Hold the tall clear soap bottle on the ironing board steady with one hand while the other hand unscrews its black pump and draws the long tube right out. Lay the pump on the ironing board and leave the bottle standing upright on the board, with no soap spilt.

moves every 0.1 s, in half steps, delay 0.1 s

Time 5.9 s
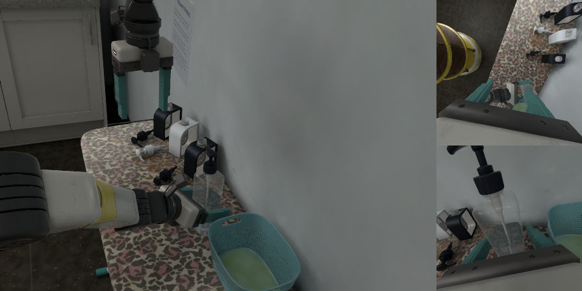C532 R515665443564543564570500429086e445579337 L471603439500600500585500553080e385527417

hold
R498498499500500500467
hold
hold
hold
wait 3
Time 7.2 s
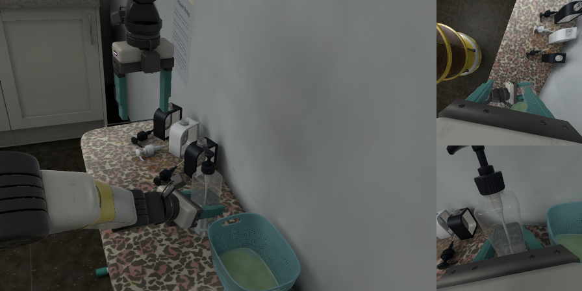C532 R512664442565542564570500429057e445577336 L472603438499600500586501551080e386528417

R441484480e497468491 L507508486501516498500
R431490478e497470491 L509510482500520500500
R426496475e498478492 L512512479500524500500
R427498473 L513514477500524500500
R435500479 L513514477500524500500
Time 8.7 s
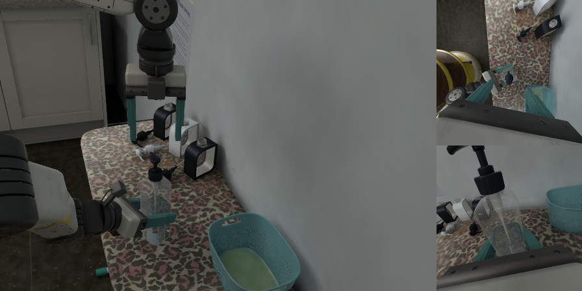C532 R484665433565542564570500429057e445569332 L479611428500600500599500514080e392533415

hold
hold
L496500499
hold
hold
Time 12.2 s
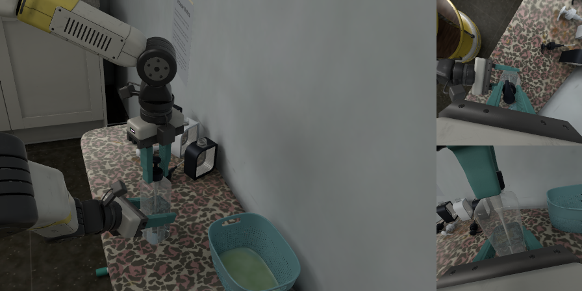C532 R484665433564543564570500429057e445569332 L479637428500600500558500581031e397538413

L498498499500394500500
L498498499500394500500
L498498499501394498500
L498498499502396501500
L497498501502396501500
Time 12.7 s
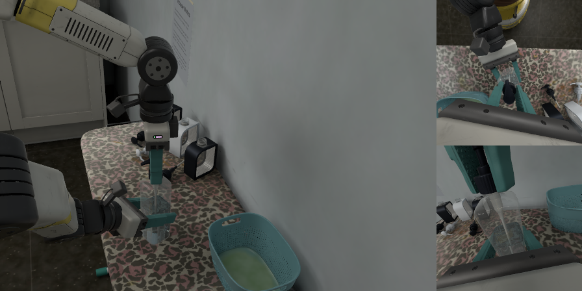C532 R484665433564543564570500429057e445569332 L479636428500600500470500595031e399537407

L497498501500394500500
L497498501502394501500
L497498501502394501500
L496498499502394501500
L497498501502394501500
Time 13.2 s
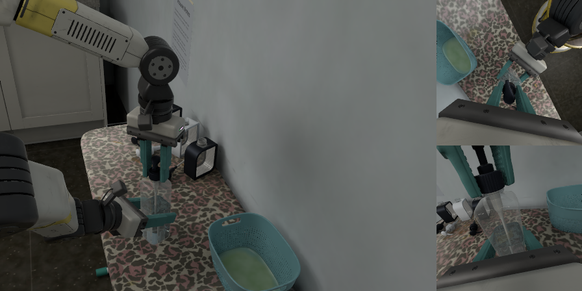C532 R484665433564543564570500429057e445569332 L479636428500600499401500514031e401536399

L497498501502394501500
L496498499502394501500
L496498499502396501500
L496498499502396501500
L497498501499394502500
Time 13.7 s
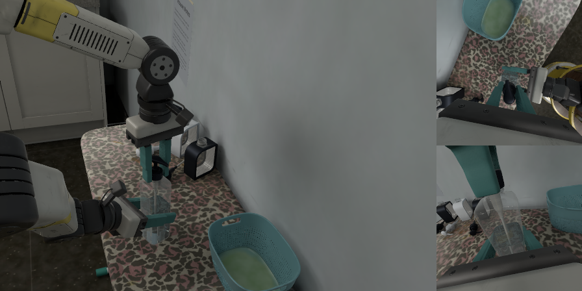C532 R484665433564542564570500429057e445569332 L479636428501600500436500423031e404537391

L497498501499394502500
L497498498502394501500
L497498498502418501500
L497498501500462500500
L497498501
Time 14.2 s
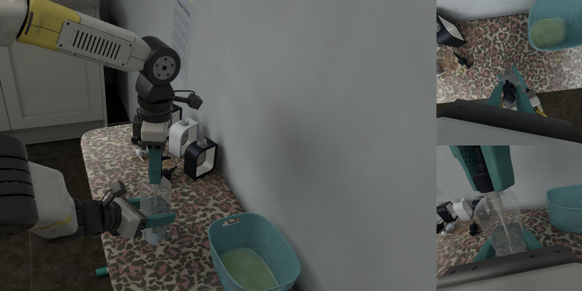C532 R484665433564542564570500429057e445569332 L479636428501600500509500400031e406539386

hold
hold
L497498501500500500540
L497498501500500500540
L497498501500500500540
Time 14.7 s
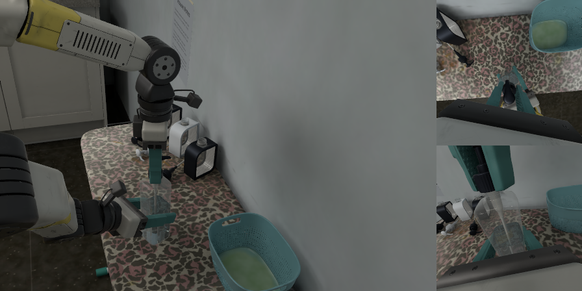C532 R484665433564542564570499429057e445569332 L479636428501600500509500400031e406539386

L496498499500500500540
L496498499500500500540
L498498499500500500532
hold
hold
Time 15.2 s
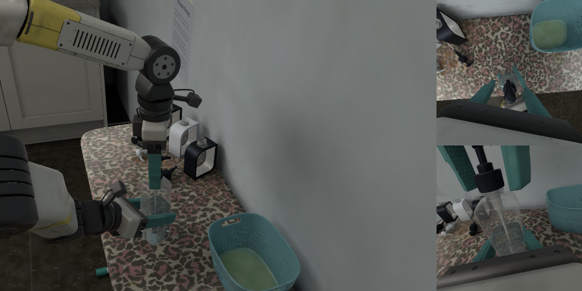C532 R484665433564542564570500429057e445569332 L479636428500600500509500400080e406539386

hold
hold
L498498499500514500500
L498498499500536500500
L498498499500560500500
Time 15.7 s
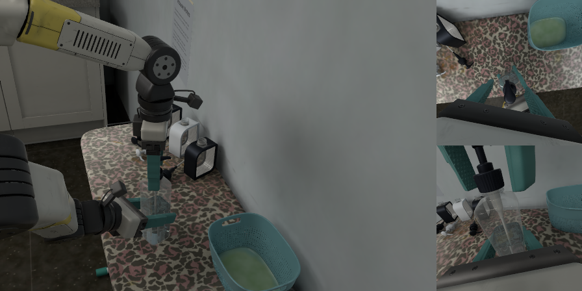C532 R484665433564542564570500429057e445569332 L479636428500600500496500400080e406539387

L497498498500584500500
L497498498500598500500
L498498499500600500500
L498498499500602500500
L498498499500602500500
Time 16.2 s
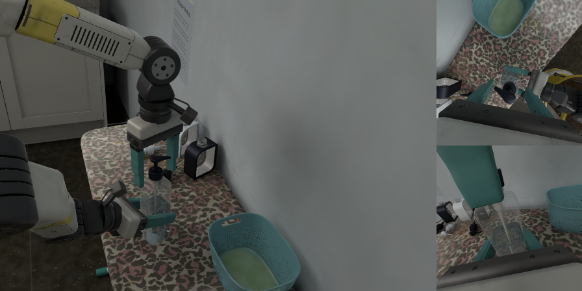C532 R484665433564542564570500429057e445569332 L479636428500600500419500442080e403537393

L497498501498602499500
L497498501498602499500
L498498499500602500500
L497498498500600500500
L496498499500600500500
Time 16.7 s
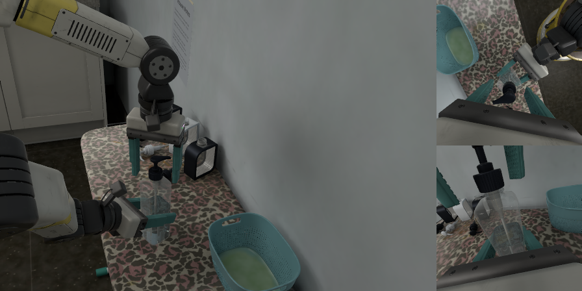C532 R484665433564542564570500429057e445569332 L479636428500600500407500536080e401536400

L498498499500602500500
L498500499500602500500
L498500499500602500500
L498498499500602500500
R498498499 L498498499500602500500
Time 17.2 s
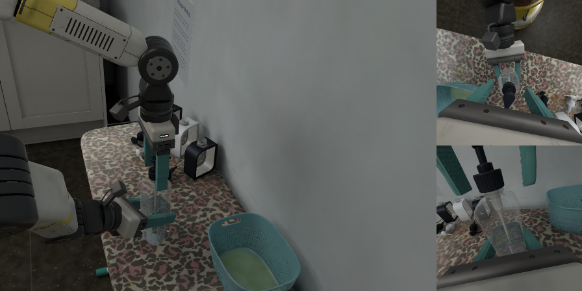C532 R484665433564542564570500429057e445569332 L479636428500600500479500598080e399537407

L497498501500602500500
L497498498500600500500
L497500498500600500500
L498500499500602500500
L498498499500602500500
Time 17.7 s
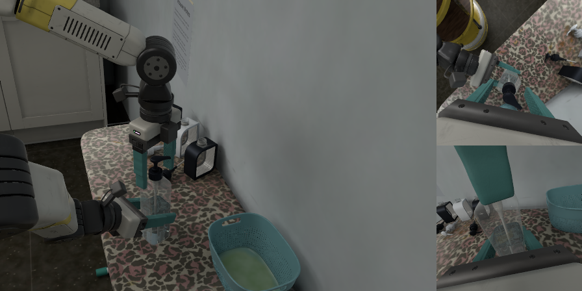C532 R484665433564542564570500429057e445569332 L479636428500600500570500572080e397538414

L498498499500602500500
L497498501500602500500
L498498499500602500500
L497498498500602500500
L497498498500602500500
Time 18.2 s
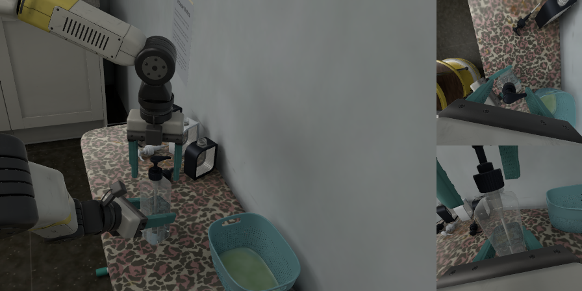C532 R484665433564542564570500429057e445569332 L479636428500600501598500481080e395541420

L498498499498600499500
L498500499498600499500
L498500499500602500500
L498498496500602500500
L498498499500578500500
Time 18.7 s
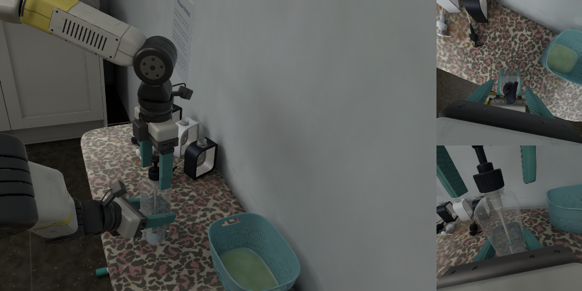C532 R484665433564542564570500429057e445569332 L479636428500600500538500408080e394544426

L498500499500536500500
hold
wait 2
L498498499500500500460
L498498499500500500460
L497498498501500498460
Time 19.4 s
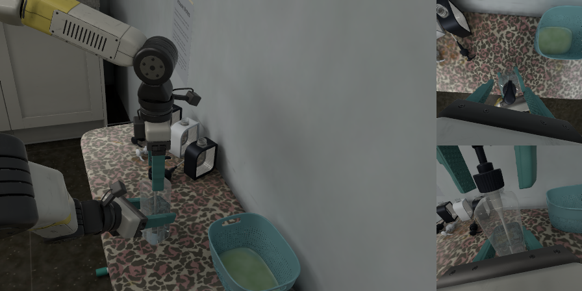C532 R484665433564542564570500429057e445569332 L479636428500600500523500403080e394545426

hold
L497498501500500500500
L498498499500500500460
L498498499500500500460
L498498499500500500460
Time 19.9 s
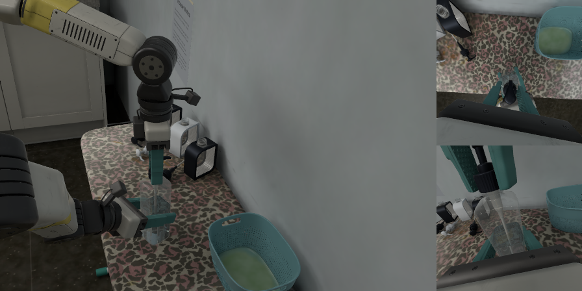C532 R484665433564542564570500429057e445569332 L479636428500600500523500403040e393544426

hold
hold
hold
hold
L497498498500488500500
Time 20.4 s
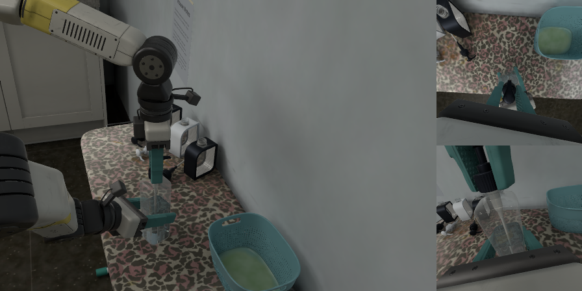C532 R484665433564542564570500429057e445569332 L479636428500600500523500403031e393544427

L497498498500466500500
L498498499500438500500
L498498499500414500500
L498498499500400500500
L498498499500396500500
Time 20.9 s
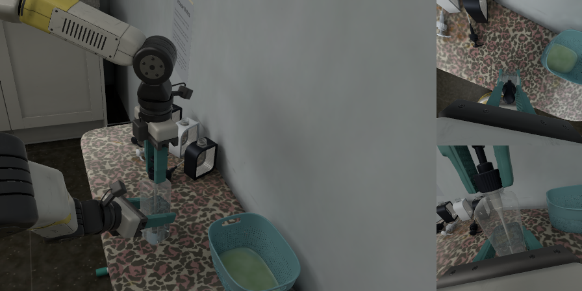C532 R484665433564542564570500429057e445569332 L479636428500600500571500429031e394542423

L498498499500396500500
L498498499500396500500
L498498499500396500500
L498498499500396500500
L498498499500396500500
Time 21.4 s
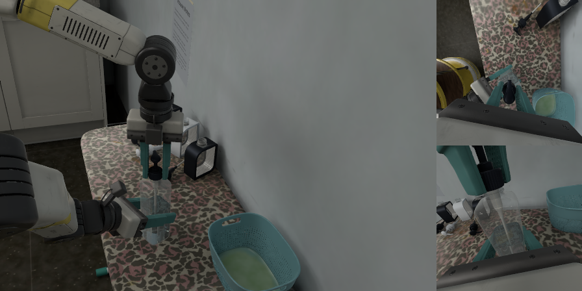C532 R484665433564542564570500429057e445569332 L479636428500600500598500522031e396539416

L498498499501396498500
L498498499501396498500e508502484
L497498501500396500500
L497498501500394500500
L498498499502394501500
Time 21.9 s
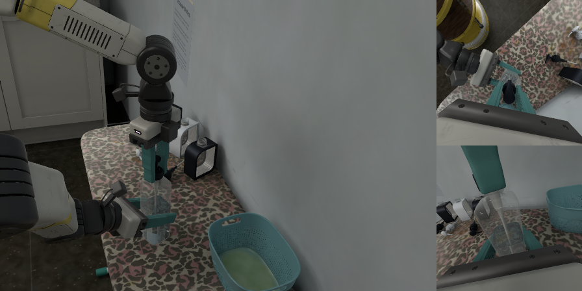C532 R484665433564542564570500429057e445569332 L479636428500600499533501594031e397537411

L498498499502396501500
L497498501502396501500
L497498501502396501500
L497498501502396501500
L496498499502396501500
